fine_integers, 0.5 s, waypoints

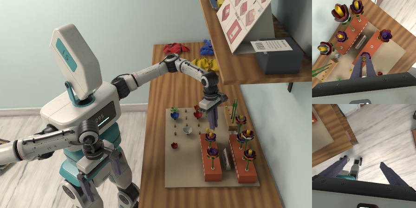R 383 -217 340, 0 0 -100, 0 -100 0, 128. L 524 377 229, 14 -2 -99, -19 -98 0, 13. Base. Camera 945 -559 1164, -50 61 -61, 80 59 -8
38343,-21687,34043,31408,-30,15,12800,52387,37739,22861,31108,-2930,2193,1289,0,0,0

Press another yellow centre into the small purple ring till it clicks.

38356,-21689,34061,31415,-30,15,12800,57187,27935,24348,31096,-2939,2232,38,1,0,2
